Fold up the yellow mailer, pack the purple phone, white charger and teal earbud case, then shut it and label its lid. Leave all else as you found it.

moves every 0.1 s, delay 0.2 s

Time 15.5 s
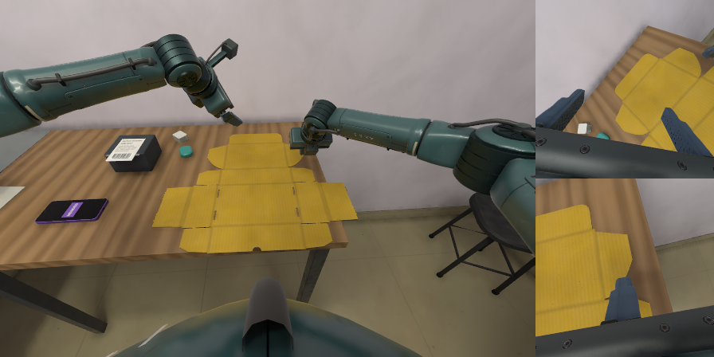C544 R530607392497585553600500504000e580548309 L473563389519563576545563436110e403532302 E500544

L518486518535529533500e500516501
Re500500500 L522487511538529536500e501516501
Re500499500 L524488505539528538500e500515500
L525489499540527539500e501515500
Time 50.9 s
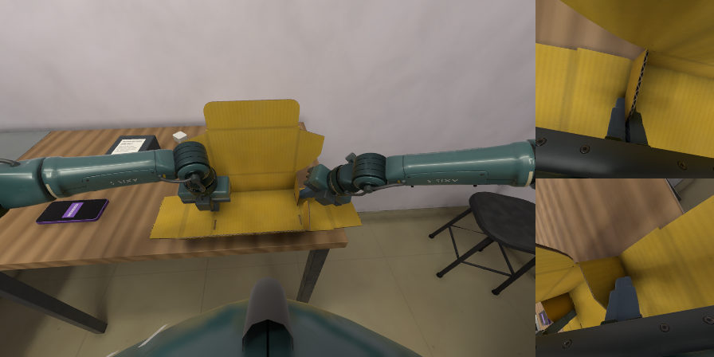C544 R523613352455578543582555485000e605538296 L462618343499597526600500506002e396553297 E500544

R477499519502500481500
R492492506503494480500
R509483485504488480516
R516474478503487484500e502469494
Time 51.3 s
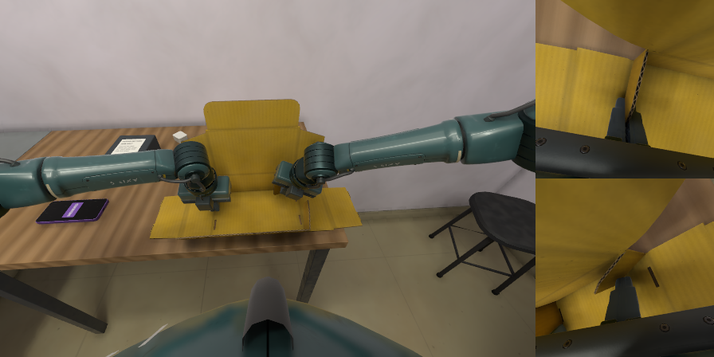C544 R511613357478586545594531486000e586535307 L463618343499597526600500506002e397553297 E500544

R512471482502490488528e504469492
R510471485502492490500
R510474485502494493523
R516485479504497496500
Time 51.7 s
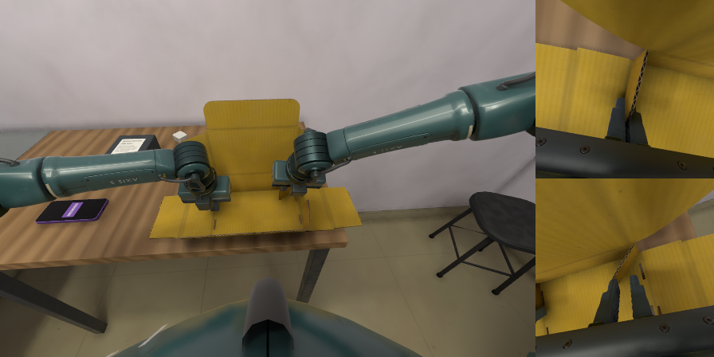C544 R515603349492588547600508503021e584522306 L463618343499597526600500506002e397553297 E500544

R523500473505499498500
R518522479
R508542492501500500500
R501547501
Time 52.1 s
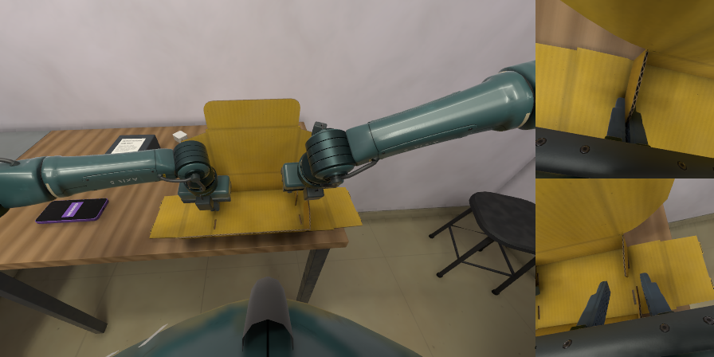C544 R521596340495585552600500509044e590516302 L463618343499597526600500506002e397553297 E500544

R499540503
R498526508e491514507
R498512515
R498504520
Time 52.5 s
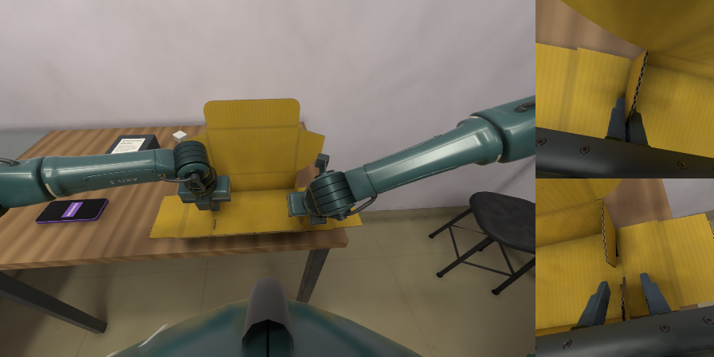C544 R523613338496585553600500509044e589528305 L463618343499597526600500506002e397553297 E500544

R499504520
R499504514
hold
hold
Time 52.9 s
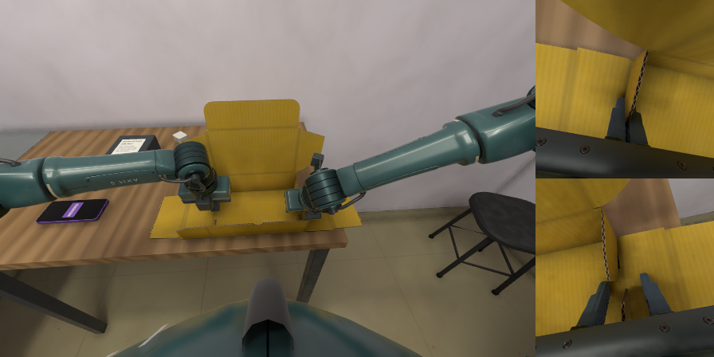C544 R523616345495585553600500509044e587529306 L463618343499597526600500506002e397553297 E500544

hold
R499503502500501500500
R499503503500502500484
R499503502501502500500 L500505500496500500500
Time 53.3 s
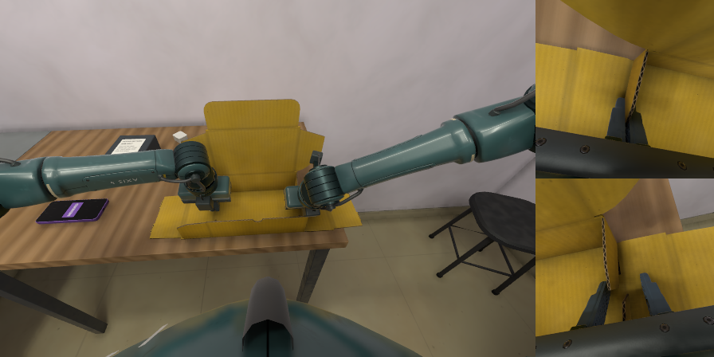C544 R523616347496585553600500509044e586529306 L463618343499597526600500506002e397553297 E500544

R499502501501501500473 L500502501495499499500
L500499501495499499500
R500502500500500500479 L500498502496499500500
R500502500 L500498502
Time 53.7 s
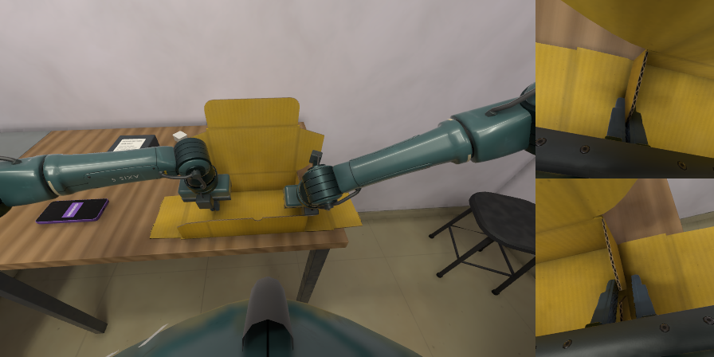C544 R522616348496585553600500507016e586529307 L463618343499597523600500506002e397553298 E500544

hold
hold
L499500501501499500512
L501499502502499500500
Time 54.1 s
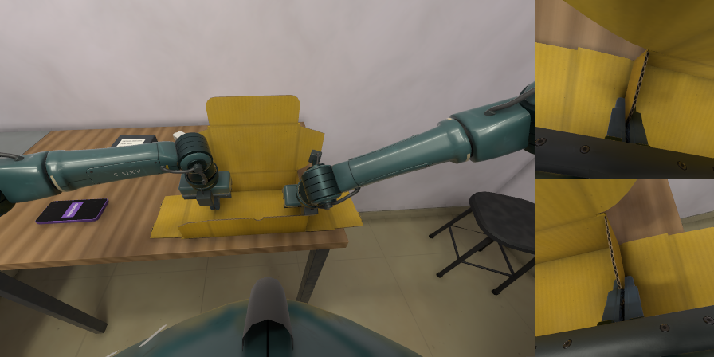C544 R522616348496585553600500507003e585529307 L463617343499598519600500506002e398552298 E500544

L505498502504500500518
L507495502507500500500
L507493502511500500511
L506492503513500501500
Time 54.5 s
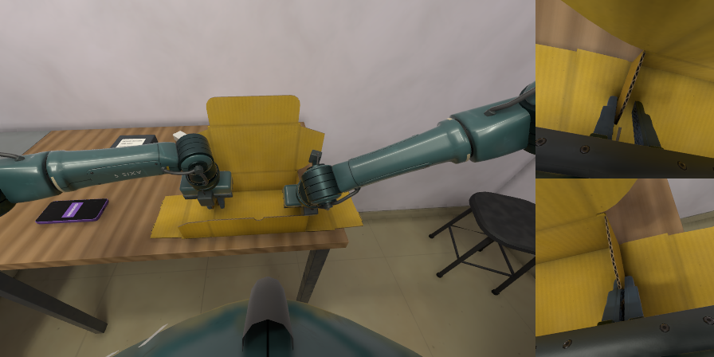C544 R522616347497585553600500507003e586529307 L464616344498597523600500507024e398552298 E500544

L508492503512500501512
L515495505509500501500
L522499507506500500500
L523501511503500500500
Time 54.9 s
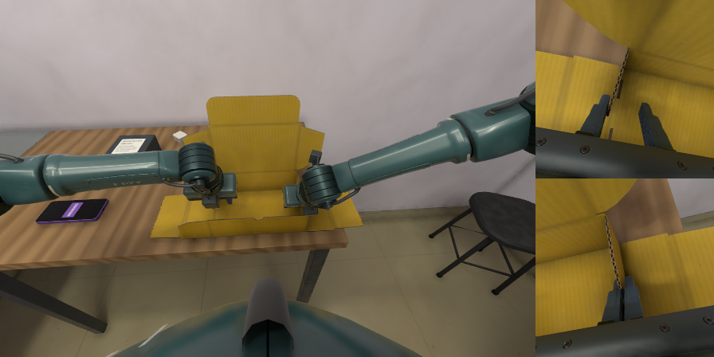C544 R522616348496585553600500507003e586529307 L467613345497592540600500507044e399552298 E500544

L522501514
L519500519
L513500518500500500484
L493500500497500500500
